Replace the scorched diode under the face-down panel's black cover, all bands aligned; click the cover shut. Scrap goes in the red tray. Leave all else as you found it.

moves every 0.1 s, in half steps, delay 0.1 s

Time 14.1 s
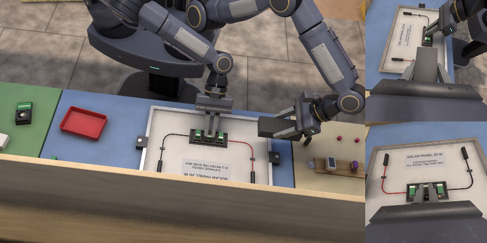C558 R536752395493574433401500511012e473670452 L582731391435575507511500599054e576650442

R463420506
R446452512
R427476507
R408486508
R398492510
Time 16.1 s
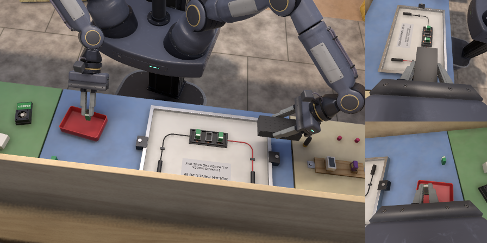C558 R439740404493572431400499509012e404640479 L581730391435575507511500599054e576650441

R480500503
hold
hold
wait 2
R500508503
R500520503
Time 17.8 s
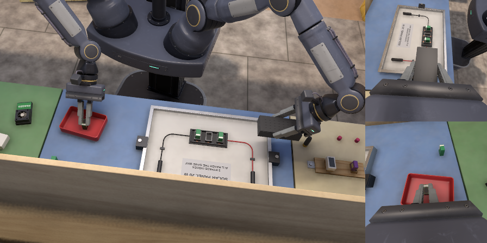C558 R436754404493572431400500509012e398651470 L581730391435576507511500599054e576650441

hold
hold
hold
R499490501
R499480501499500499507
R499466501
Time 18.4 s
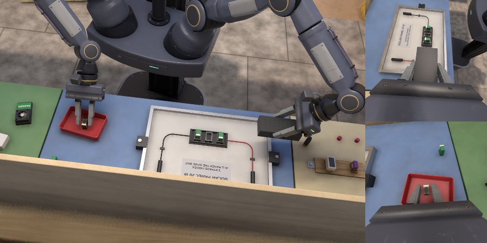C558 R436754404493573432400499509027e398650470 L581730391435576507511500599054e576650441

R497458500
R490452487
R480456475499498501500
R468468458496498501500
R458482443494498500500
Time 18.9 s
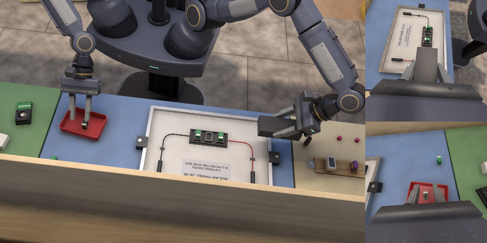C558 R434743401494572431400500509034e400642479 L581730391435575507511500599054e576650441

R451498433496496499500
R447508429494496500500
R452514434494496500500
R460516444494498500500
R473510462
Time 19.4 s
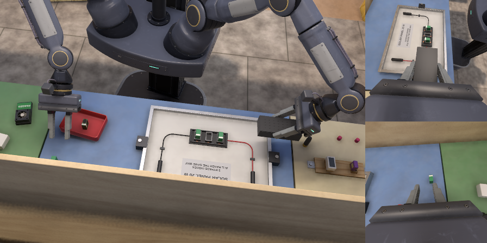C558 R421743382496569428400500506034e397648474 L581730391435576507511500599054e576650441

R483508478497498500500
R491504492
hold
hold
hold
hold
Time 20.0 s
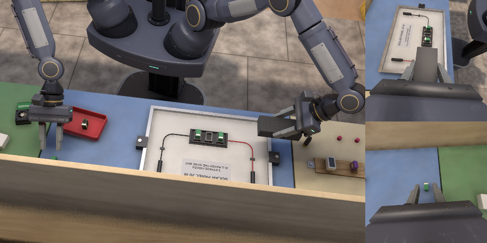C558 R417745376497567426400500505034e395652471 L581730391435576507511500599054e576650441

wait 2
R500506497
R500514492
R498524484500502500500
R498530482
R498530484
R498526487500500500466
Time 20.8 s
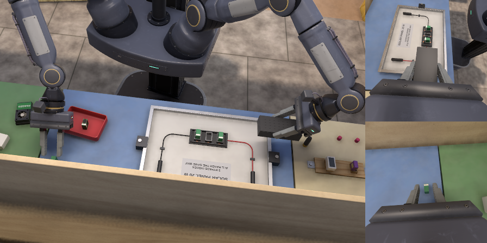C558 R417750373496567426400500505034e394657467 L581730391435576507511500599054e576650441

R498518493
R497512497
hold
hold
hold
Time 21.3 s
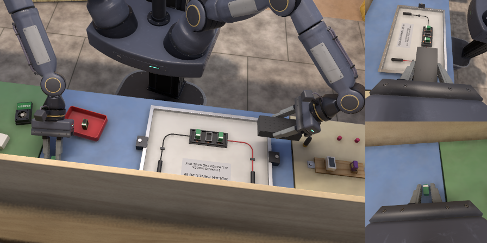C558 R417755370496568426400500505015e393661464 L581730391435576507511500599054e576650441

hold
hold
hold
R500488503
R501476501
R503460503
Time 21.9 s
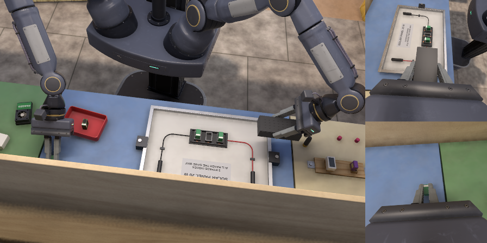C558 R417753370496567426400500505012e393660464 L581730391435576507511500599054e576650441

R507448504
R524448510
R544454515
R565466522500502500500
R587478526
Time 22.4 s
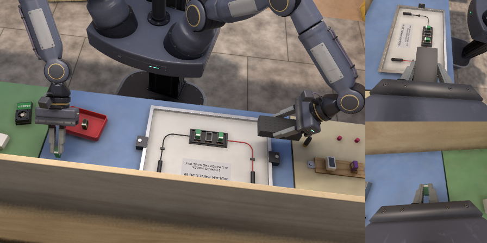C558 R424741372496567426400500506012e401650469 L581730391435576507511500599054e576650441

R598484528500502500500
R599488530
R604490528
R602492527500502500500
R602492527
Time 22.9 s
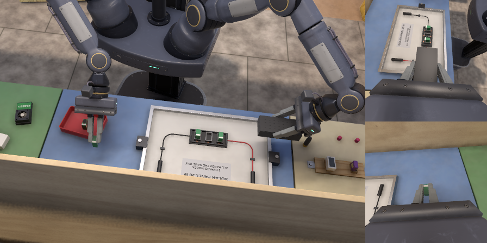C558 R452738380495568427400500507012e413646466 L581730391435576507511500599054e576650441

R605492527
R606494526
R601496523500502500500
R604496523
R605498521499502499500
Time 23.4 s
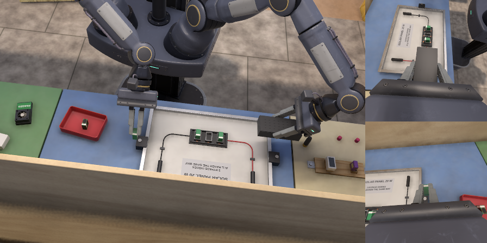C558 R481737386493568427400500509012e430647460 L581730391435576507511500599054e576650441

R604500520
R606500520500502500500
R606500520
R602502518
R603506517
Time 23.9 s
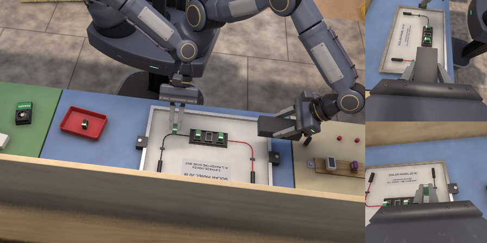C558 R511737391492568427401500510012e451653456 L581730391435576507511500599054e576650442

R601508514499502499500
R585514513
R565522510
R541528507
R521530504
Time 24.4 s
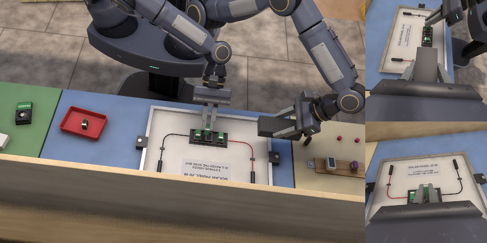C558 R533741394491568427401500511012e472663456 L582730391435576507511500599054e576650442

R509524503
R500516503
R497508503
hold
hold
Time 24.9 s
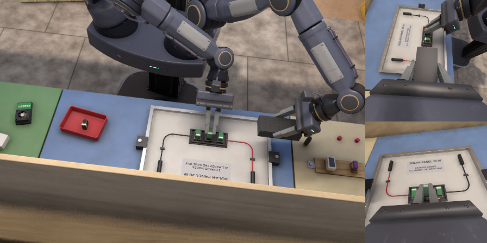C558 R535747394492568427401500511012e475667455 L581730391435576507511500599054e576650442

R500498503
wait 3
R499502501501500501500
R499506501
R500512503501500499500
R499514504
R497514503500500500500
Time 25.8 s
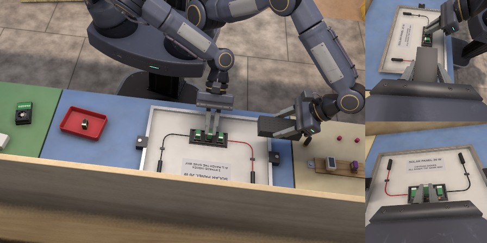C558 R536749394492569428401500511012e476668455 L581730391435576507511500599054e576650442

R499514501
R499518501
R499524501
R499526501
R499528501
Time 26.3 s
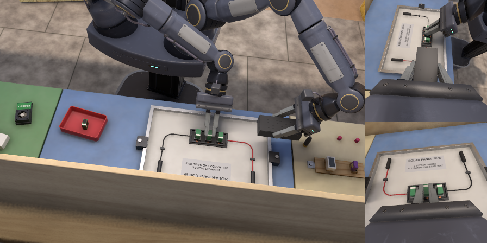C558 R536751394491567427401500512012e477669455 L581730391435576507511500599054e576650441

hold
hold
R499532501
R499536501
R499538501
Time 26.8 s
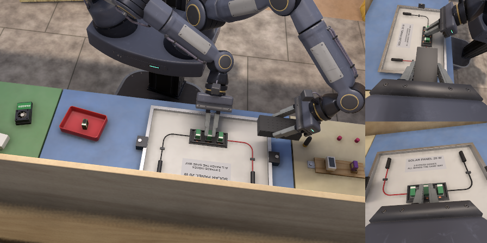C558 R536751394491567426401500512012e477670455 L581730391435576507511500599054e576650441

R499540501
hold
hold
R497538503
R497540503
R497542503
R496546504
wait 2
R497524503
R497506503508500500514
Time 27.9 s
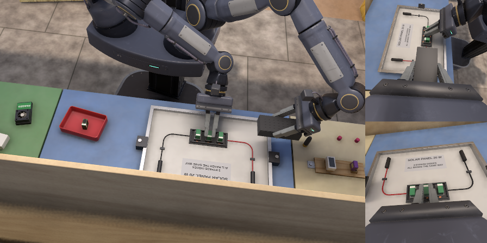C558 R536752394491566426401500512012e477670455 L581730391435576507511500599054e576650441

R497502503
hold
hold
hold
R500498503500500500500
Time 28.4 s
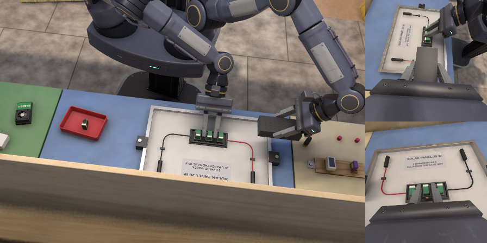C558 R536753394491569428401499512026e477670454 L581730391435575507511500599054e576650442

R500496503
R500490503
R497482503
R494470503
R489462503500500500540 L497500503
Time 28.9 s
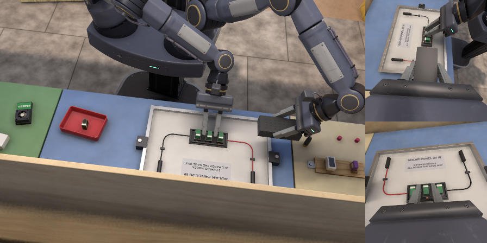C558 R536751395491569428401499512026e476669455 L581730391435576507511500599054e576650442

R473458505500500500540 L487500504
R453460508500500500540 L472502506
R429468509500500500540 L451506508
R415476510500500500540 L432510509
R405480511500500500540 L415512512
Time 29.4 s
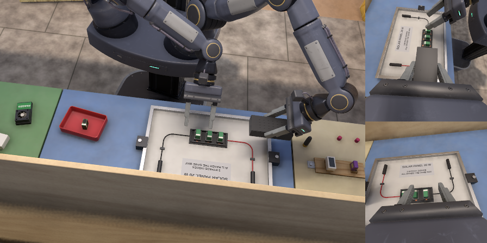C558 R523740396491569428401499511066e466659456 L574732392435575507511500599054e574647443

R401482513500500500540 L403516514
R403484514500500500534 L401514513
R403484514 L401514513
R415486512 L407516513
R427486509 L412518512e490494504
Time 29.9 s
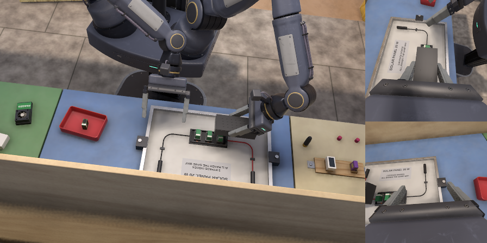C558 R497736399492569428401500511109e445647460 L547736395435576507511500599054e567641447

R445490508 L428524511
R463494506 L445530508
R483496503 L468536505
R496498501 L486540503
L494538503
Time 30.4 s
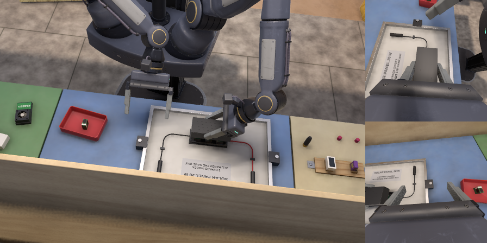C558 R486734400492569428401500511109e435643464 L532745397435576507511500599054e566641445

L497532503
L500526503499500499500
L501520501
L500516503
L499514501
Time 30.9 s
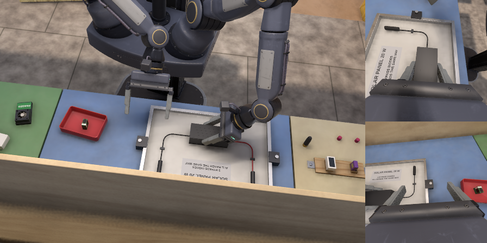C558 R486734400491569428401499511109e435643464 L532753397435576507511500599054e567645440

L499516501
L499520501
L499522501
hold
L499524501
hold
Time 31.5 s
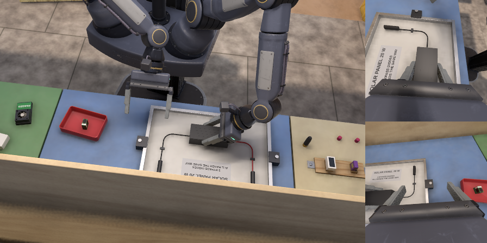C558 R486734400492569428401500511109e435643464 L532753397435576507511500599054e567646438

hold
hold
hold
R501498499
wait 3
L499512501
L499502501500500500523
R500498500 L499500501
hold
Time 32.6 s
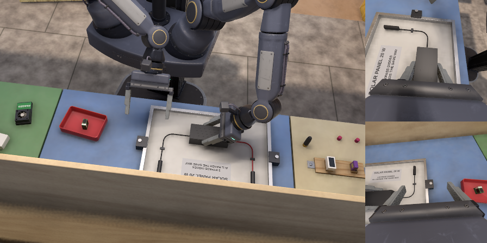C558 R486734400491569428401499511109e435643464 L532753397435576507511500599054e567646439

hold
hold
hold
L500496503500500500533
L503492503
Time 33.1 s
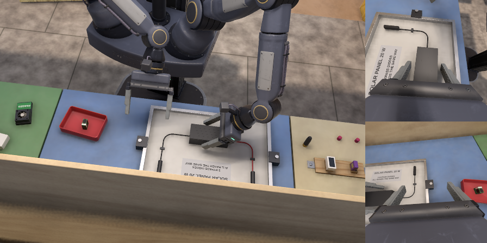C558 R486734400492569428401499511109e435643464 L532754397435576507511500599084e567646439

L507484501
L514470500
L523456500
L531442500
L535432498
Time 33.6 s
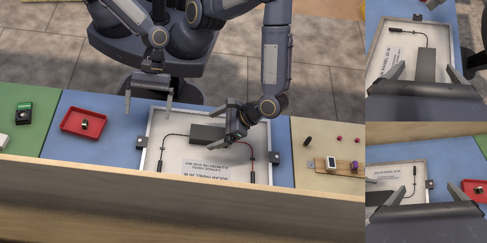C558 R486734400491569428401499511109e435643464 L536746396435576507511500599110e567643442

L537430497
L535434498
R499500501 L525450500
L516468501
L507484501
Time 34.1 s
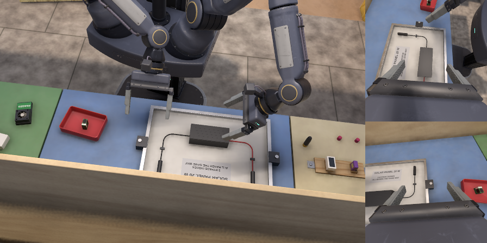C558 R486734400491569428401499511109e435643464 L545730395435576507511500599110e566638451

hold
hold
hold
hold
hold
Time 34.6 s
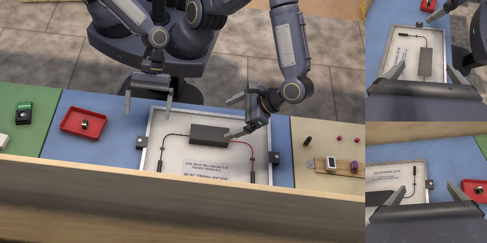C558 R486734400491569428401499511109e435643464 L546729395435576507511500599110e566637451

hold
hold
hold
hold
hold
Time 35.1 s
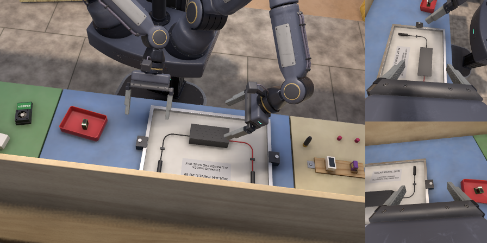C558 R486734400491569428401499511109e435643464 L546729395435576507511500599110e566637451

done
